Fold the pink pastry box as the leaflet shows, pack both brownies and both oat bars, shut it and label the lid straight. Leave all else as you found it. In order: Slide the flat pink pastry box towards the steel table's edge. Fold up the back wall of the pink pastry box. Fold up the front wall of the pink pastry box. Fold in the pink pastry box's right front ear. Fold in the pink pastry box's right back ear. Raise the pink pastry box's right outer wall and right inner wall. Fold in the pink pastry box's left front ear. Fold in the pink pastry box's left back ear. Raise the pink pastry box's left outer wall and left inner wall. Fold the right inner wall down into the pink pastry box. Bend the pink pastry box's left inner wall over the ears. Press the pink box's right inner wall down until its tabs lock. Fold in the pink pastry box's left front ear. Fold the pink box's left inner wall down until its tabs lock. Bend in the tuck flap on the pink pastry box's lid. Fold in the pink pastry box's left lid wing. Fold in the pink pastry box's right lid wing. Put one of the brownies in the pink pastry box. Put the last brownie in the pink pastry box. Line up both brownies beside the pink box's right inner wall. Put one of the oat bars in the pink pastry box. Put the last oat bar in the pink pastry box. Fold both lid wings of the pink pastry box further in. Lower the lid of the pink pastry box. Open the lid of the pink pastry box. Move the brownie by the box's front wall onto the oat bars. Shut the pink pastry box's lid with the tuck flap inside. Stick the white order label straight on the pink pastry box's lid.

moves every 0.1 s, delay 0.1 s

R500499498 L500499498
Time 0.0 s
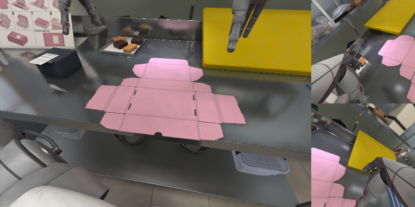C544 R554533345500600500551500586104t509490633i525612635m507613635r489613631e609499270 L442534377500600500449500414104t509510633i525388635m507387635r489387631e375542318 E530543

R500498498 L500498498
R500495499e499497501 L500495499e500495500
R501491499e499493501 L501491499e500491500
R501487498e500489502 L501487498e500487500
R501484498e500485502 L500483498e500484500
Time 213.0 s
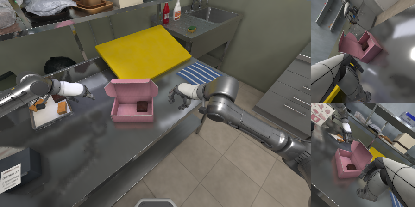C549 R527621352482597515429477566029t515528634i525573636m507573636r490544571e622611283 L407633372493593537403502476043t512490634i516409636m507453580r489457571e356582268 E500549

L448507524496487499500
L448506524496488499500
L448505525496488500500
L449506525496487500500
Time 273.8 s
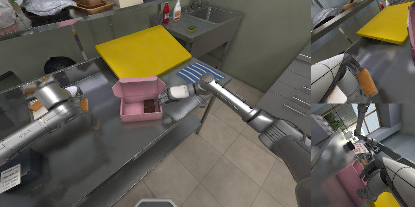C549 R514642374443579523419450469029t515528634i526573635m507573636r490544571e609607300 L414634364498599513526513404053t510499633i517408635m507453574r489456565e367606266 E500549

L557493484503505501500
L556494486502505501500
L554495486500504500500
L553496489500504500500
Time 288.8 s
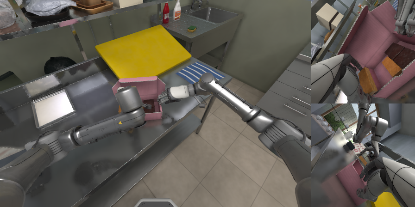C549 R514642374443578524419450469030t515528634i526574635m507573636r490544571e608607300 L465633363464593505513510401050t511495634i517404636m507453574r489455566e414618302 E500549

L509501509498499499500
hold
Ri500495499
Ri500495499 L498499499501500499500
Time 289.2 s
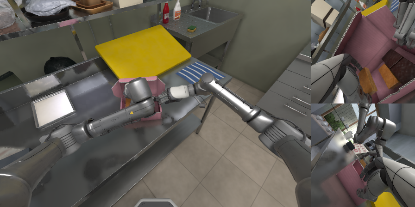C549 R514642374443578523419450469030t515528634i526574636m507573636r490544571e608607300 L469633367465594501515506401050t511495634i517404636m507453574r489455566e417617304 E500549

hold
L499502501499500500500
L498512506495500500500
L497520509493500499500
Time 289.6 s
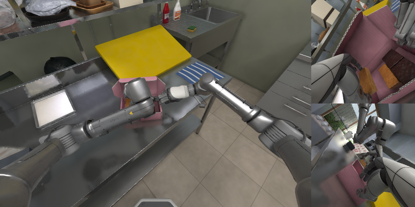C549 R514642374443578524419450469030t515528634i526574635m507573636r490544571e608607300 L469634367466594501515506401050t511495634i517404636m507453574r489455566e417618304 E500549

L497525507
L499525503
L501525500
L501523500e500504496
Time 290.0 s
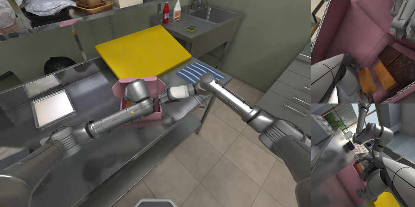C549 R514642374443578523419450469030t515528634i526574635m507573636r490544571e608607300 L468644370466594495515500401050t511495634i517404636m507453574r489455566e418620301 E500549

Ri500495500 L502519499
L502514500
L504509500
L503505500500500500500
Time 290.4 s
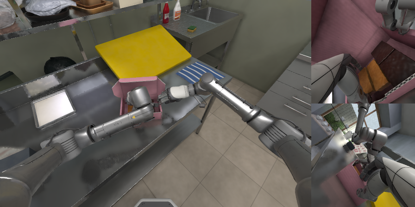C549 R514642374443578524419450469030t515528634i526574636m507573636r490544571e608607300 L469651370466594495515500401050t511495634i517404636m507453574r489455566e417621300 E500549

Ri500495499 L502502499
hold
hold
R503495499i500496499 Li499504500
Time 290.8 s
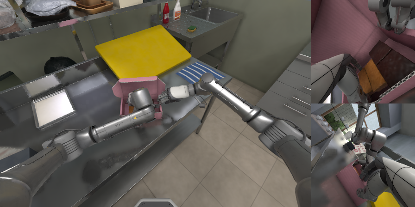C549 R514642374443578523419450469029t515528634i526573636m507573636r490544571e608607300 L470653370466594495515500401050t511495634i516404635m507453574r489455566e418622300 E500549

R507487500499501499500t499496500i500500499m500504500 Lt501498500i500502500
R512484501494503499500t499493500i500505499m500508500 Lt500501500i501500500
R517485501488506500500t498491500i500512500m500510500 L500498499i501499500
R520488501485507500500t498490500i500514501m500510500 L499486499
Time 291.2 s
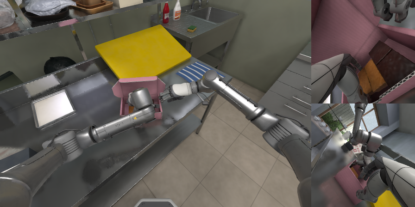C549 R517638374444580520418449474039t514523634i526575635m507579636r490544571e611605300 L470653370466594495515500401052t511496634i516403635m507453574r489455566e418622300 E500549

R521490501484508500500t498489500i500513501m500510500 L499473499t500501500i500499500
R522491501483508500500t498490500i500511501m500509500e511486501 L499466497502500496500t500502500i500498500
R521491502483508500500i500506500 L498467494504501493500m500500503r500501502
R519491503483508499500 L493470489506504490500t500501500i500498500m500500504r500501504
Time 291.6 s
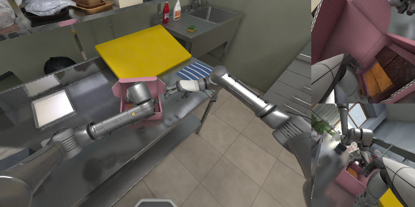C549 R526634374445583507416445496066t512510634i526592636m507592636r490544571e616600299 L470643370470595497515501401054t511498634i517401635m507453574r489455566e418620301 E500549

R516491503483508499500 L487475483507507488500m500500504r500501504e468502482
R512491504482508500500 L478482476507510488500m500500503r500500503
R507491506483508500500 L472487471507513489500
R502491508483508500500 L470490472505513489500
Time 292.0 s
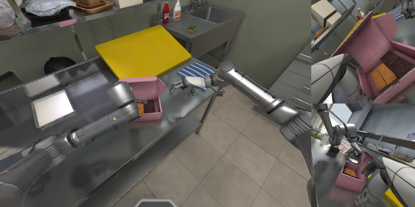C549 R533631376445583493417447519069t512508634i526593636m507593636r490544571e619595299 L465634363485599508504509401055t511498634i517400635m507453579r490457571e406621294 E500549

R497491509483508499500 L470492477504512489500
R492491512483508499500 L469494485501511488500
R488492513483508500500 L467495492499511487500
R485492514483508500500 L464496499497510485500e456477465
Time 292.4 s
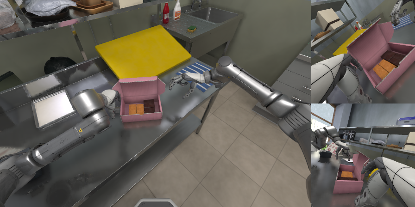C549 R531627380444580478420455541069t512508634i526593636m507593636r490544571e618591304 L453631355504599513489514402055t511498634i517400635m507453580r490456571e386620276 E500549

R484492514484508500500 L464498503496510484500
R482492514484508499500e483488518 L465498507495509483500
R483493514483509499500e483488518 L468497510494509483500
R483493514483509500500e482489517 L474496513494509483500
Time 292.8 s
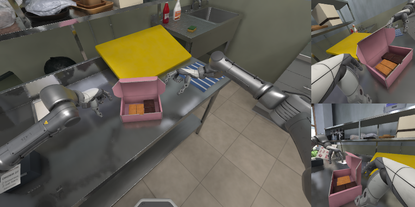C549 R525624386441573466426468559069t512508634i526593636m507593636r490544571e612588311 L441630357527596505478511403055t511498634i517400635m507453580r490456571e369610263 E500549

R484494513484509500500 L481496517494509484500
R484493513484508500500 L489494521494508485500
R485494512485508500500 L497493523494508485500
R491496507490505500500 L507492527495508485500
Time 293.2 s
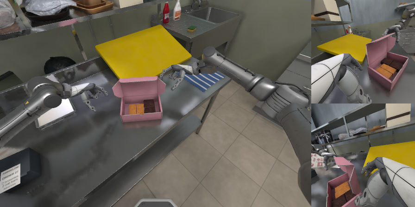C549 R518621391436564456434484573069t512508634i526593636m507593636r490544571e606583317 L435628364547588492468509406055t511498634i517400635m507453580r490456571e363600264 E500549

L514491530495508485500
L519490532495508485500
L521489533494508485500
L521489534494508485500
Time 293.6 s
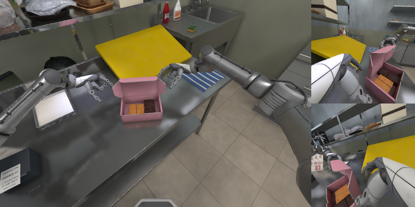C549 R516621392435561455436488576069t512508634i526593636m507593636r490544571e603582318 L441624376564574479458510410055t511498634i517400635m507453580r490456571e370600278 E500549

L519490532495508486500
L513493520497505491500
R500499498
hold
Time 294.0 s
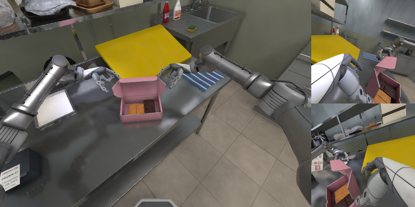C549 R516621392435561455436488576069t512508634i526593636m507593636r490544571e603582317 L447620386572561468452511413055t511498634i517400635m507453580r490456571e382600294 E500549

hold
hold
L501499499500500500500
hold
